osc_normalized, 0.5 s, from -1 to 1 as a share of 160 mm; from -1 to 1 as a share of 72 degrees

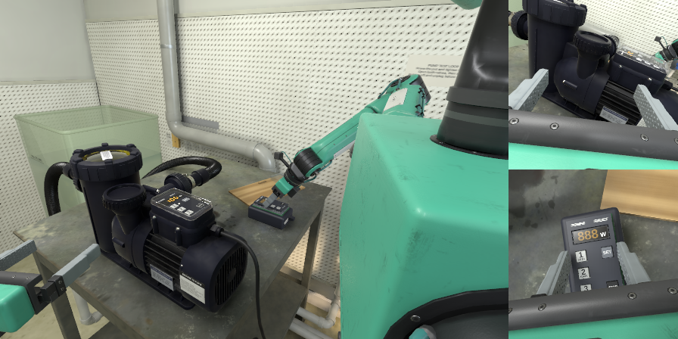R 349 -505 80, 54 -13 -83, -25 -97 -1, 59. L 579 65 241, 14 -99 -7, -98 -15 10, 110. Base. Camera 197 288 534, 25 -89 -39, -96 -29 5

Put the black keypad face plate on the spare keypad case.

[-0.004, 0.005, -0.025, 0.000, 0.000, 0.000, 0.09, 0.000, 0.000, 0.000, 0.000, 0.000, 0.000, -1.00, 0.000, 0.000, 0.000]
